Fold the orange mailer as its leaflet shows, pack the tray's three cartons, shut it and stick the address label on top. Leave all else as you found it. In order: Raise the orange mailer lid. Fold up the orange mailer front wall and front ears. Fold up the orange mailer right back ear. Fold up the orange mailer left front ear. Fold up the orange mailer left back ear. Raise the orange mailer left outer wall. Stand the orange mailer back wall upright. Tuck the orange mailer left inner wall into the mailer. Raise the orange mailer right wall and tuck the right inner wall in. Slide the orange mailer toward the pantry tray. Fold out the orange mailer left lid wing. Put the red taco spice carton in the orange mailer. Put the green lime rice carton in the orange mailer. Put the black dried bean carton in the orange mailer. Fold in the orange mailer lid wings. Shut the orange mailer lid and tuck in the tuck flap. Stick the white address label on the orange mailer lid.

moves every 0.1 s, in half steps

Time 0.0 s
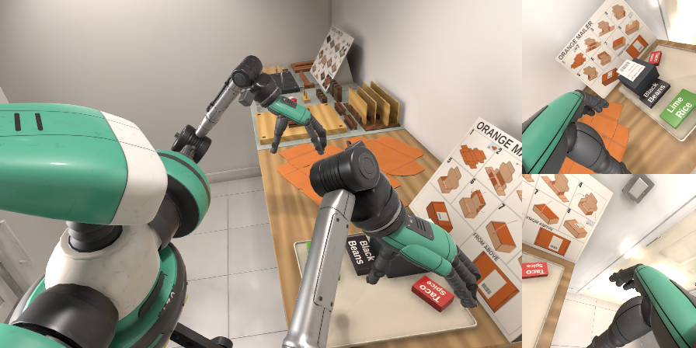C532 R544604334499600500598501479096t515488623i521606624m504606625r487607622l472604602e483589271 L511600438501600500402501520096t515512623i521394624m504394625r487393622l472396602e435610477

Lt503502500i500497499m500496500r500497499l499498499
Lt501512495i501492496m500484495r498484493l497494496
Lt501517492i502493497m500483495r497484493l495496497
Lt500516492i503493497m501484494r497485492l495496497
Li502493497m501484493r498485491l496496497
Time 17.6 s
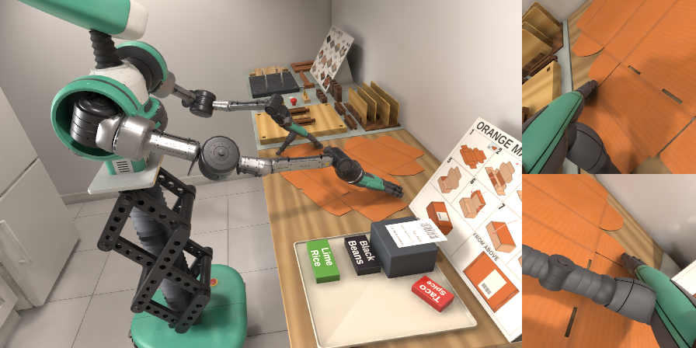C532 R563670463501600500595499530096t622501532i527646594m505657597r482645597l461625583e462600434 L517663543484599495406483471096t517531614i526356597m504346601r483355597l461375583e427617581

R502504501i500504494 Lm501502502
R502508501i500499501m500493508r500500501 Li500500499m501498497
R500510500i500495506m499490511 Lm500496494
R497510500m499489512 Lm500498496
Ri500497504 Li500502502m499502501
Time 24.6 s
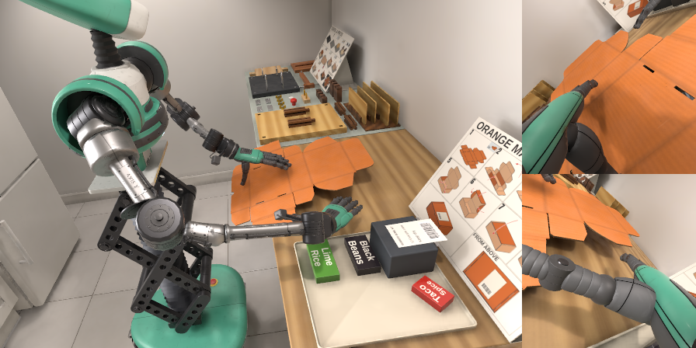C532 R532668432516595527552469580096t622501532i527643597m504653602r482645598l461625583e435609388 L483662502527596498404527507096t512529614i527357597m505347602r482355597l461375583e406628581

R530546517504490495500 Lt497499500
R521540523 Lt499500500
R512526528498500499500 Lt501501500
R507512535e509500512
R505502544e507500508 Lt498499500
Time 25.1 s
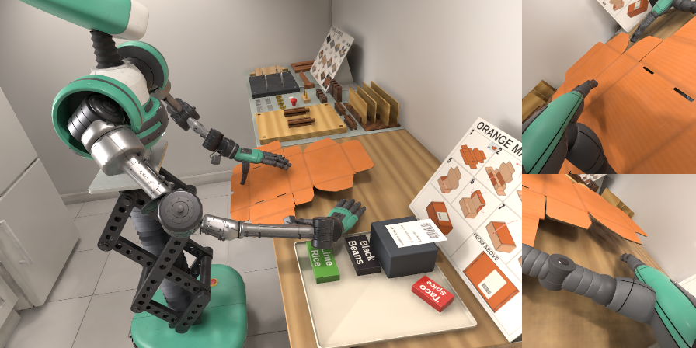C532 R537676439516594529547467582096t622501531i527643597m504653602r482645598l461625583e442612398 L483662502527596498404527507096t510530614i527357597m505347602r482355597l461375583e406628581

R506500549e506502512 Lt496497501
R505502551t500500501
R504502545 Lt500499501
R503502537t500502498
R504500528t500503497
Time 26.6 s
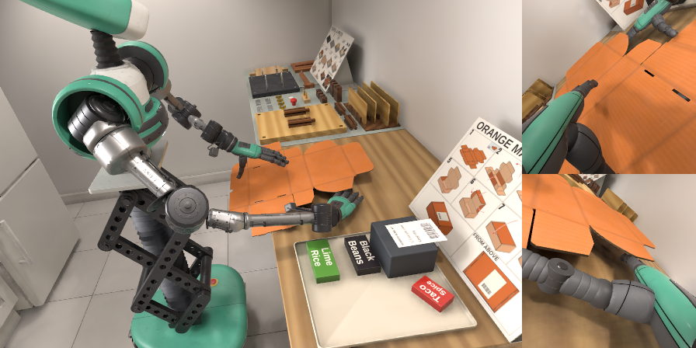C532 R539676452517594529547467582096t621500532i527643597m504653602r482645598l461625583e444613403 L479657503519598499402519509096t509529614i527357597m505347602r482355597l461375583e407627582

Ri500498503 L442500505499500514500t508503499
Rt500501499i500498504 L443508503501500513500
Rt500500501i500499501 L455508504501500508500t502502499
Ri500501498 L474504501
Rt500499501i500505494 L490502500500500503500
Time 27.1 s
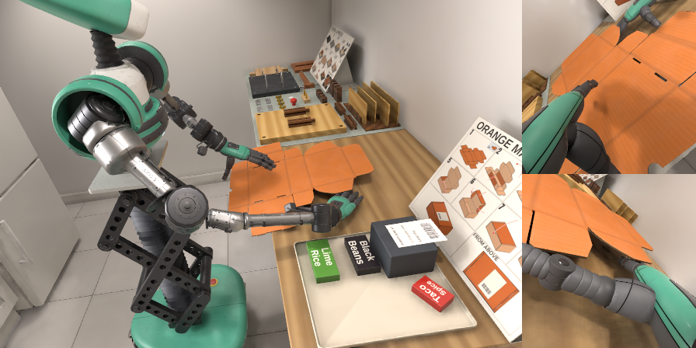C532 R538676452517594529547467582096t622501531i526640601m504653602r482645598l461625583e444614403 L468659504512599499401512509096t516530615i527357597m505347602r482355597l461375583e402627584

Ri500505494
Ri500505494
Ri501504494
Ri501504494
Ri501504494 Lt515490505
Ri501504494 Lt549458504l499500500
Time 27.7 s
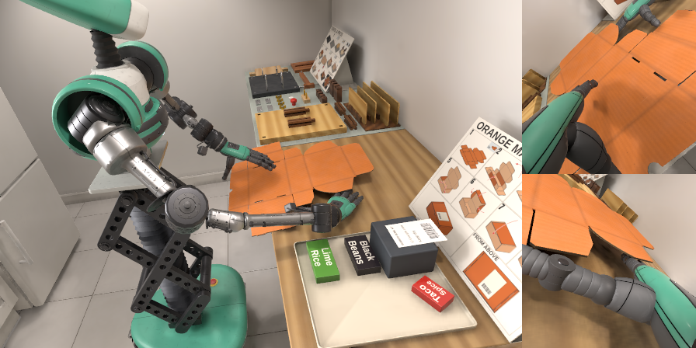C532 R538676452517594529547467582096t622501531i527647593m504653602r482645598l461625583e444614403 L468659504511599499401511509096t518529616i527357597m505347602r482355597l461375583e402627584

Ri501504494 Lt564421488
Ri501503495 Lt543396465
Ri501502497 Lt495402456l499500500
Ri500499501
Ri499496506 Lt476473487
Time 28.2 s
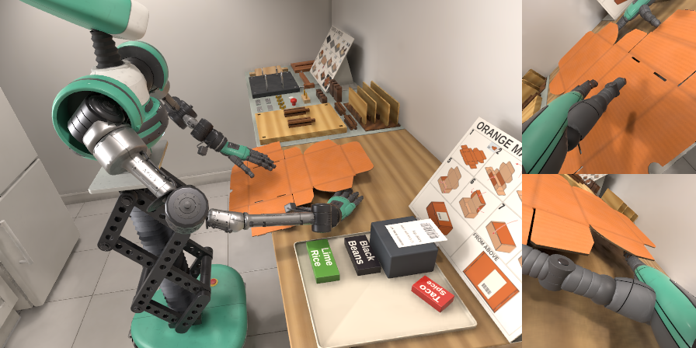C532 R538676452517594529547467582096t622501531i528651587m504653602r482645598l461625583e444614403 L468659504511599499401511509037t568404578i527357597m505347602r482355597l460375583e402627584

Ri498492511 Lt488492497
Ri497489513 L500502500t495497499
Ri497489512 L497516500t497499500
Ri498489510 L494532501500500497500t498499500
Ri499495504 L493544500e488498506
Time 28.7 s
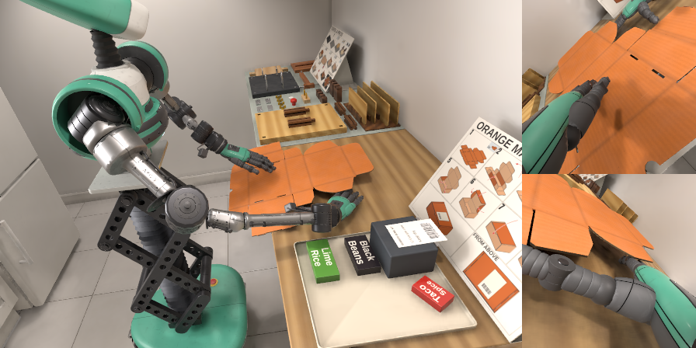C532 R539676452517594529547467582096t622501531i525639601m504653602r482645598l461625583e444613403 L468661504511599499401511509029t556396575i527357597m505347602r482355597l460375583e401627584

Ri501501499 L493546500500500497500
Ri503506495 L490540500t501500500
Ri504507493 L486530499
Ri504509489 L486522499t501500500m500501502
R499496502i502504494 L488518499m500501502
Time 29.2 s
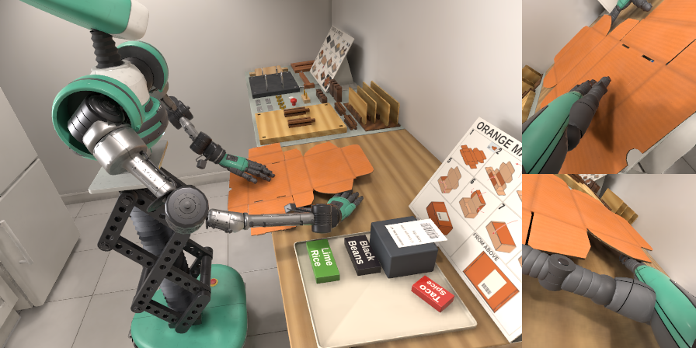C532 R538676452517594529547467582096t622501531i528644597m504653602r482645598l461625583e444613403 L466670504514599499401514509032t557397575i527356596m504343597r482354596l460375583e398627585

R493486510504496498500i500504494 Lr501501501
R487474521508492496500i498504494 L493510500t499500500m500504506r501502503
R486460537512486494500i496501498 Li500502503
R489452546512482494500i495497503 Lm500506508r501503504
R482450534512478494500i496494508 Li500503504m501507509
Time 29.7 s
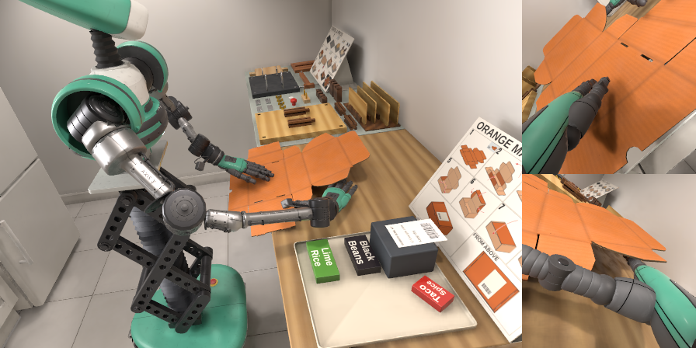C532 R536669458517591537539460583096t622501531i525647592m504653602r482645598l461625583e443614402 L465671504516599499402516508033t555396575i526355595m504341595r482353595l460375583e397627585

R475450517511476495500i499490511 Li501502502m501508510
R466456500510474497500i503492509 Lm501509511
R458462496507472498500i506492508 Li501502502m501510511r501504505
R451468496506472499500i509499502 Li500503503m501510512
R445470497503470500500i510503497e488490472 Lm500511512r501504505
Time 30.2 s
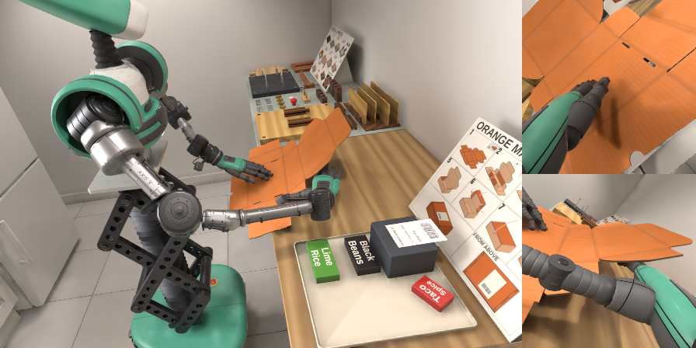C532 R526658460510588547519452586096t622501531i527636605m504653602r482645598l461625583e442613398 L465670504518598499402518508032t556396575i527357597m505342596r482354596l460375583e396627585

R435474497500472500500i509510488e480488463 Lm500512512r501505505
R428478494498476499500i503508491 Lm500513513
R422486495496480499500i497507491 Li500501501m500511512r501504504
R420494494494482501500i491505492 Li500499500
R422506492494488501500i489504493 Lm499510511
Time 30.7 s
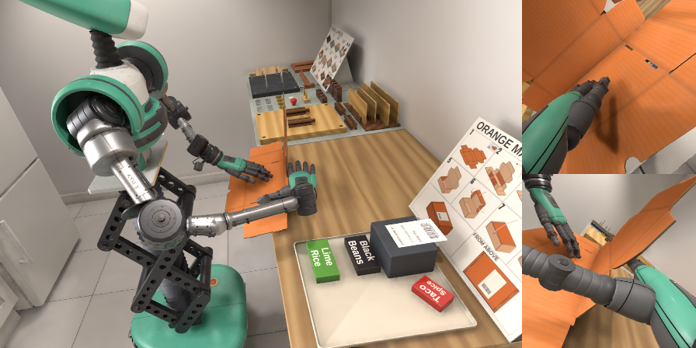C532 R509654459502589546502454589096t622501531i529645595m504653602r482645598l461625583e434611388 L465671504518598499402518509029t556396575i527358599m505345599r483356598l460375583e396627585

R426518493496494499500i491501497 Lm499512513
R435528494496498499500i498498503 Li500499498m498512513
R448528494497498500500i509496507e467492474 Li499499499m498513513r500502502
R462526494497498500500i511496507 Li500498497r500501501
R472524497i511495507 Lm497511511
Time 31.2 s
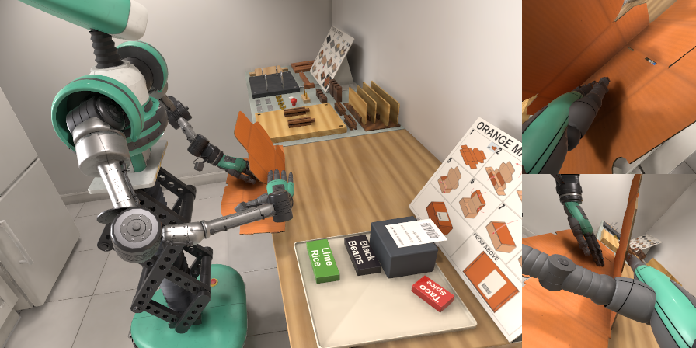C532 R492659458500591542499458591096t622501531i524646593m504653602r482645598l461625583e424609380 L465671504517599499402517509029t556396575i527357598m506347603r483357600l460375583e397627585

R481520499i511493508 Li500498497r500501500
R491512498i510490510 Li500498498r500500499
R511496498i507490510 Li500497497r499500500
R533478499503500500500i500494506 Lm497511510r500501501
R561464498i492500500 Li500498497r500499500
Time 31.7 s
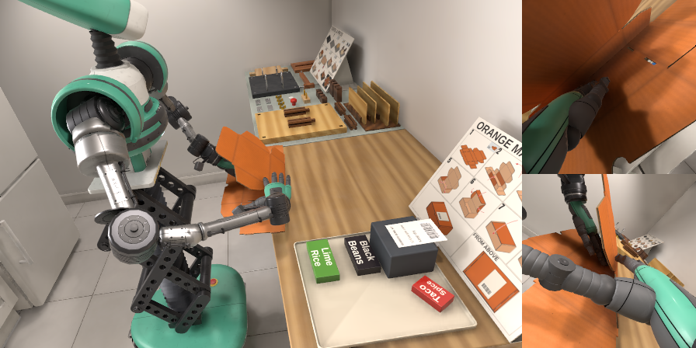C532 R491661457500591542499458591096t622501531i535638602m504653602r482645598l461625583e423610380 L465671504517599498402517509030t556396575i527356597m505347602r482357599l460375583e397627585

R579460494504502501500i489505494 Lr500499500
R592466486503504500500i489505493
R593480479501508498500i489507490 Lr500499499
R589496466500510500500i496506492 Li501498497
R581508453500512500500i504502499 L500508503
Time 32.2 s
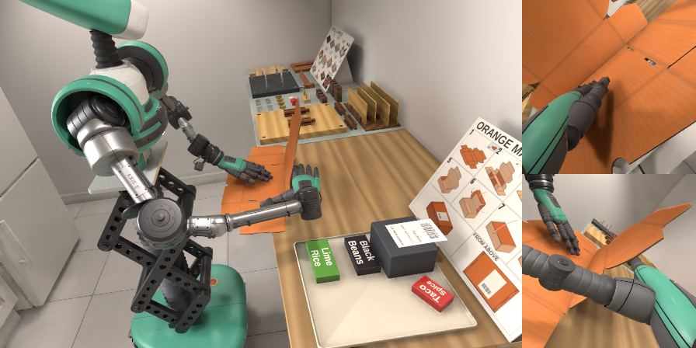C532 R513654452501589545503455589096t622501531i518645593m504653602r482645598l461625583e437610390 L465671504516599499402516509029t556396575i526357597m505347602r482355598l460375583e397627585

R561514431500514500500i508499503e528484513 L508498503m497511511
R536514417498520499500i506497505 L515484503501500508500i500498498
R507512416498526499500i503498503 L524470505501504508500
R480508433498530499500 L528462506501510508500i500498497
R447498464497532500500 L530462507503520510500m498504504
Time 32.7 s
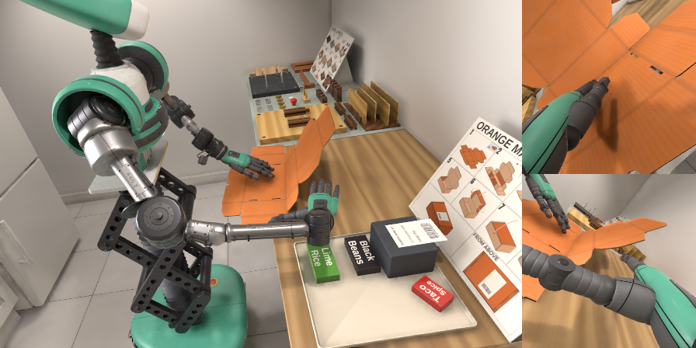C532 R521657434510589544520455587096t622501531i526644597m504653602r482645598l461625583e434608386 L469666504513599499402513513025t556396575i527355596m502357612r482355598l460375583e401626586

R419490495497534500500 L525464506504530508500i500501500m502493494
R403486513500534500500e387446414 L522466507504534508500i500502502m502492492
R403486518500534500500 L520468507502536507500i500501502m503493493
R410486518500530500500 L521470508504536508500m501494494e535462526
R421488516500528500500 L522470507505536506500e535462523
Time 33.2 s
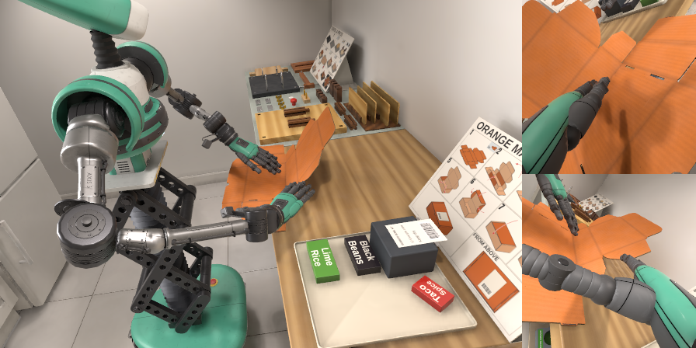C532 R501654435521590538543457579096t622501531i527644597m504653602r482645598l461625583e408593366 L474658505507600500408507538028t556396575i527356596m504350606r482355598l460375583e409619592

R436492513500522500500 L524472505505534506500e534464518
R450496511500516503500e469456485 L521472505502534507500m500500499e531468515
R469498505502510501500e479484495 L522470507502536507500
R486502502500504500500e490496497 L521470505504536508500
L521470505504536508500m500501500
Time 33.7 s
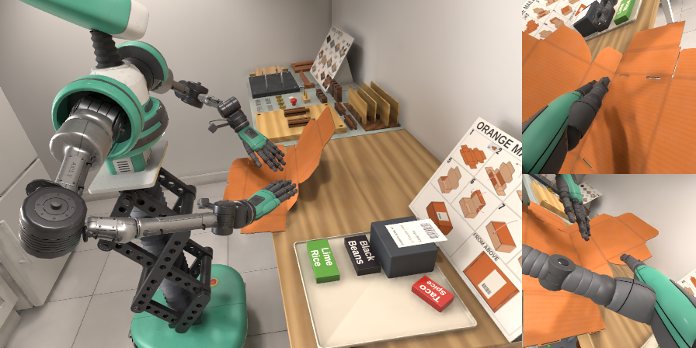C532 R488652438526590534555457572096t622501531i527644597m504653602r482645598l461625583e402582362 L480650507502600503426499568028t556396575i527356597m504349606r482355598l460375583e418611595

L521470505504536508500m500501500
L522470507504536505500m500497496
L521470505504536505500m500495494
L519470504502534507500
L518472503504530508500
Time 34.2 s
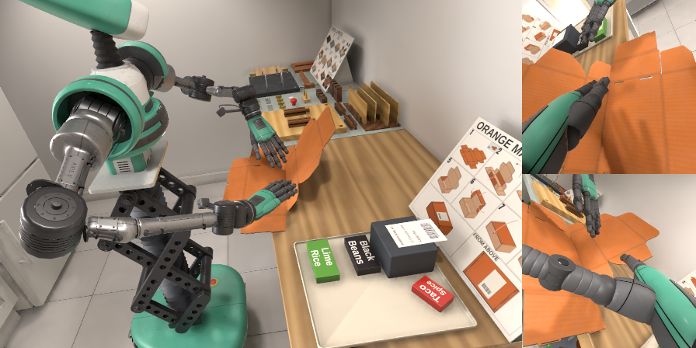C532 R488652438526590534554457572096t622501531i527644597m504653602r482645598l461625583e402582362 L485642509498600507452493587028t556396575i527356597m504350607r482355598l460375583e426605594

L515480503504524505500
L512486501503520502500
L506492502m500501500
Lm500497496
Lm500496495
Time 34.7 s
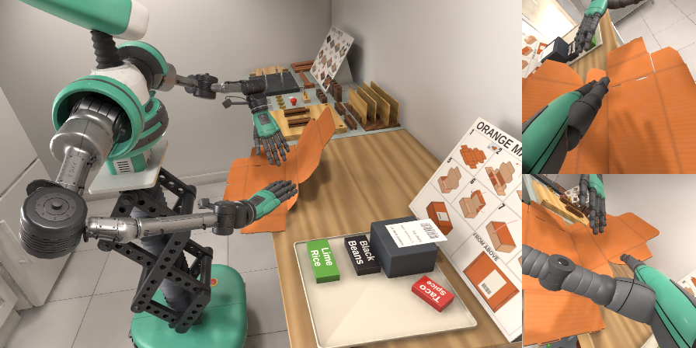C532 R488652438526590534554457572096t622501531i527644597m504653602r482645598l461625583e402582362 L487639509497599510465490593027t556396575i527356597m504352608r482355598l460375583e431603591

hold
hold
Lt509506503i499504505m500498497r500501501
Lt522529518i499515514m501505504r501521516l500504505
Lt516559537i498527522m502521514r503567521l505538522
Lt485584545i498527519m502536516r506597490l515575508
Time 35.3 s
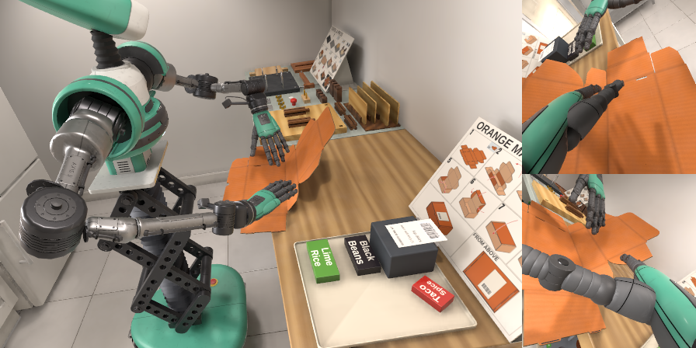C532 R488652438526590534554457572096t622501531i527644597m504653602r482645598l461625583e402582362 L487639509497599510464490593042t575421591i526370610m505357613r483380615l461384592e431603592

Lt446588534i498524514m501536512r507580455l518578475
Lt448562515r504540452l509548459
Lt465532501m500509501l506514469
Lt488514497r500501493l504501490
Rm500495505r501497503l501497504 Lt491505498r500500495l502500495
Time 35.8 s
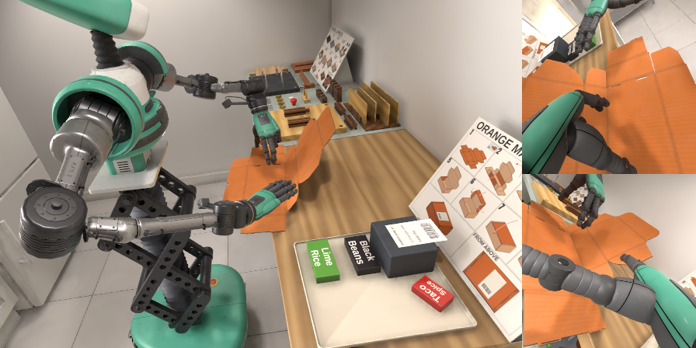C532 R488652438526590534554457572096t622501531i527644597m504653602r482645598l461625583e402582362 L487639509497599510464490593096t521510624i524394624m506393625r490460570l478462564e431603592

Rm500486513r502488512l505492509 Lr500499496l501499496
Rr503487512l506494507 Lr500500498l501500498
Rm499485511r502487511l503495506 Lr500500499l500500499
Rm499485510r500485510l499489509
Rm498484509r497485509l497488509
